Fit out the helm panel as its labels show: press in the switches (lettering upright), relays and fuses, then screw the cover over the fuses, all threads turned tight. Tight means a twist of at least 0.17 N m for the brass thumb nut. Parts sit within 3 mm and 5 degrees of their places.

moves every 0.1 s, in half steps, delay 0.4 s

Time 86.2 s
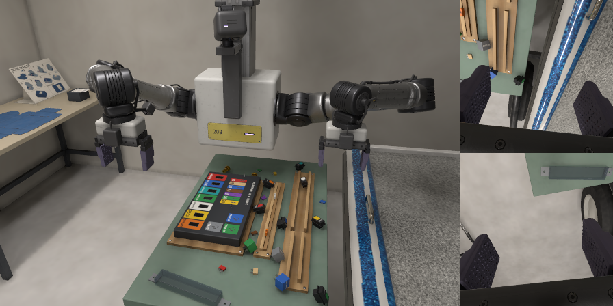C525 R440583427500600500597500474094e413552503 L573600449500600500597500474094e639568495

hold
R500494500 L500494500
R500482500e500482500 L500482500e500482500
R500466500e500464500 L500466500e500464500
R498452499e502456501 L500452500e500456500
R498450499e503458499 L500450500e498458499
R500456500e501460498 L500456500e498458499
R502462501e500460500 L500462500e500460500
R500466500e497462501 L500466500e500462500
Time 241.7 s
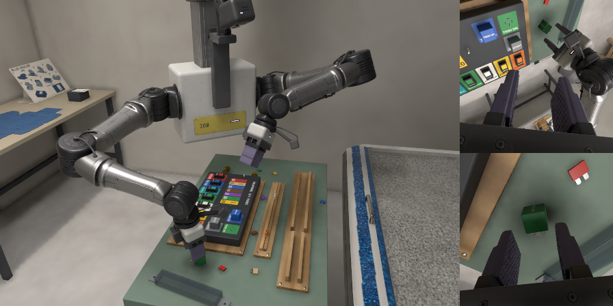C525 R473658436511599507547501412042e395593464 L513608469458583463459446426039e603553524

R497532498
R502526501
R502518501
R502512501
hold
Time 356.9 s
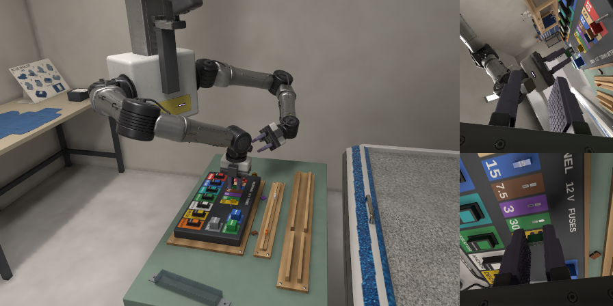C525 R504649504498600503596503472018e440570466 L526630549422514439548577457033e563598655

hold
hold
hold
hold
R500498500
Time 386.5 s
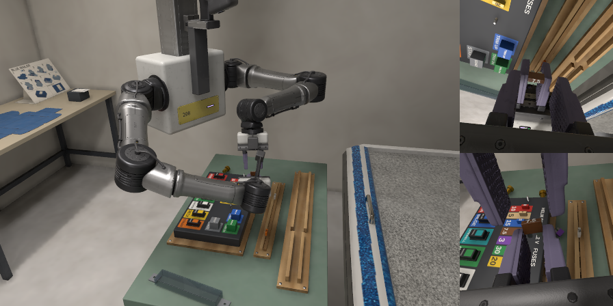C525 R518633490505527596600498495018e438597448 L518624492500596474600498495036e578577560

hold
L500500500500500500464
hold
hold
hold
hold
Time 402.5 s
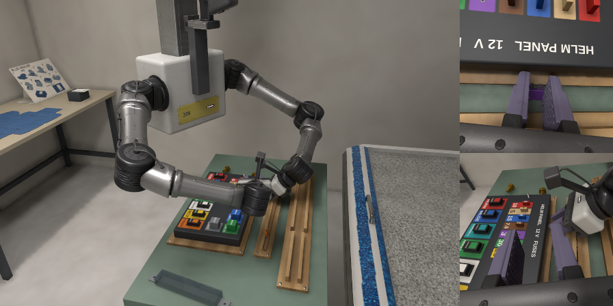C525 R518631485505527596600498495033e437596448 L528666516435571526537500593018e582614580

L545448552494500484500
L567458579492500480500
L579472594492500480500
L582482597492500480500e537458610
L580492595493502481500e527462610
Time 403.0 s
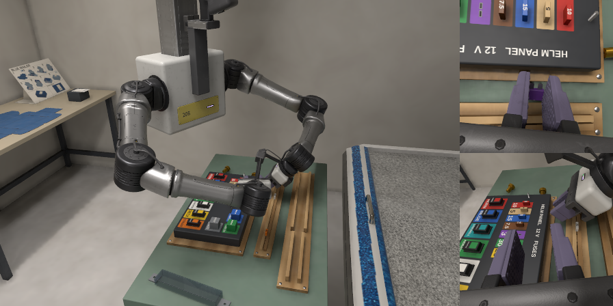C525 R518631485505527596600498495033e437596448 L531656520439575525537500593018e586608583

L580498595493502481500e518466613
L581508598493500478500e508470617
L582514597493500478500
L580526593493500478500
L573536585492500480500
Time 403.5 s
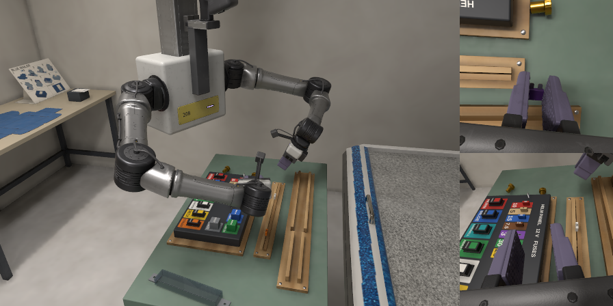C525 R518631485505527596600498495033e437596448 L553650546454587518538500593018e597597612

L552544562492500483500
L530548535496500488500
L512538511498500492500
L503524502
L500510500
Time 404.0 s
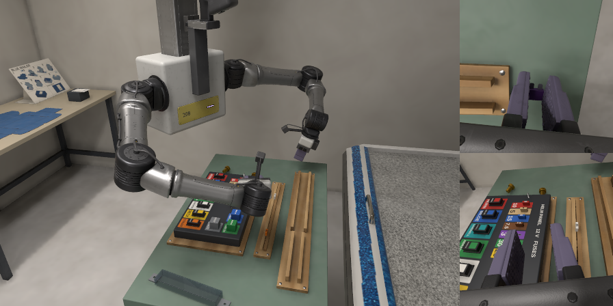C525 R518631485505527596600498495033e437596448 L574657571472595511537500593018e595591643

L500504500
hold
hold
hold
hold
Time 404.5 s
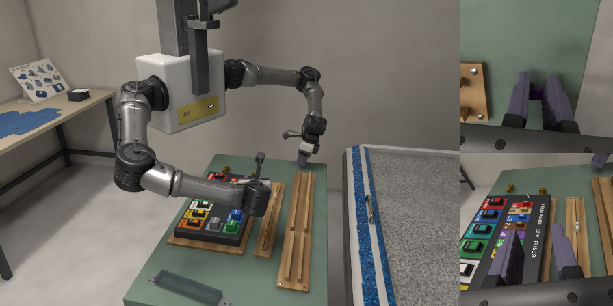C525 R518631485505527596600498495033e437596448 L576664574477597510537500593018e594593647

L500504500
L498510499
L498514499
L501516498
L501512498
L500506500
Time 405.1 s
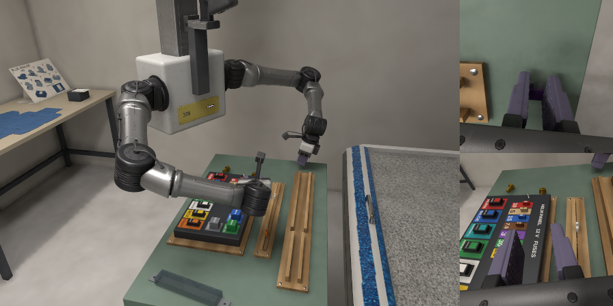C525 R518631485505527596600498495033e437596448 L576665574477597510537500593018e594593647

hold
hold
hold
L500500500500500500515
hold
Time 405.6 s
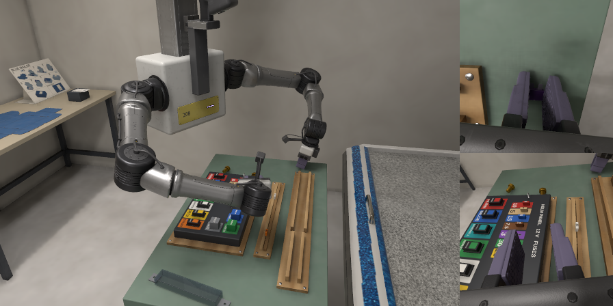C525 R518631485505527596600498495033e437596448 L576668574477597510537500593018e594595646

hold
hold
hold
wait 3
R506500509504500505500 L503494499
R519498525513502513500 L506480499
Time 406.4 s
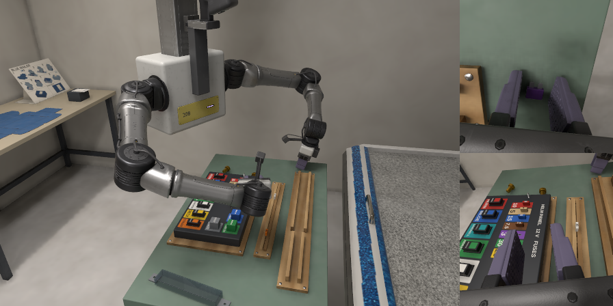C525 R518631485505527596600498495033e437596448 L576668574477597510537500593033e594595646

R536498546521504519500e538514511 L503464499496500492500
R552498566526504525500e555522518 L499452502490500479500
R560500579529502529500e563528525 L491458506489500473500
R563500581529502529500 L486476507489500471500
R553498567526500525500 L488496504491500477500
R538498550521498522500 L493512500
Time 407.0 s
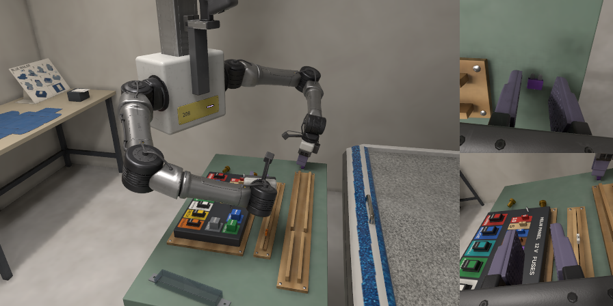C525 R524631492504517599599510494033e442598449 L577662574481598507537500593033e594593647

R521498529514500515500 L498514499
R510500510507500507500 L500508500
R502500501
hold
hold
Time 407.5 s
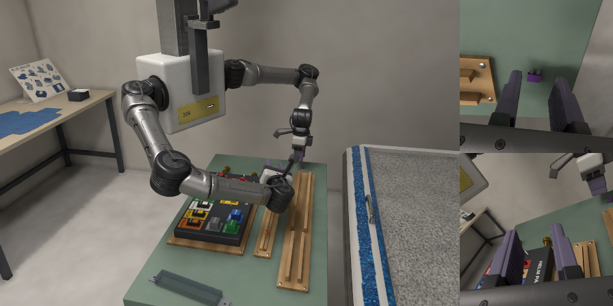C525 R537630510503494600594535500033e458606457 L574659575500600500537500593033e593591651

L501500498
hold
hold
L499510502
L497520501e502502494
L497528501498498499500
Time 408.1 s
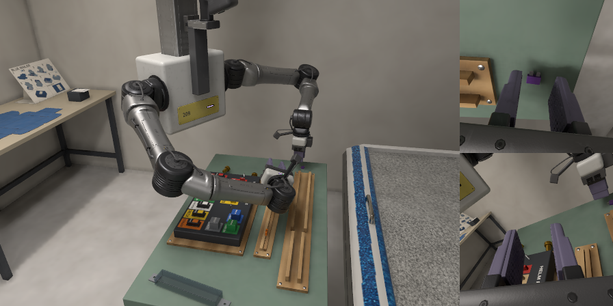C525 R538630511503492600593536500033e460608458 L574660575500600500537500593033e593591651

L498532499
L499532502
L499524502
L500516500
L500512500
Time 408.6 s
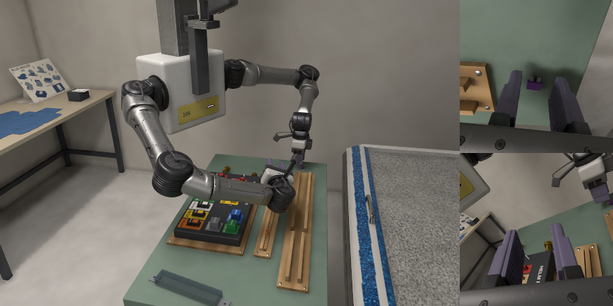C525 R538630511503492600593536500033e459607458 L574663575500600500537500593033e593592650

hold
hold
L500500500500500500467
hold
hold
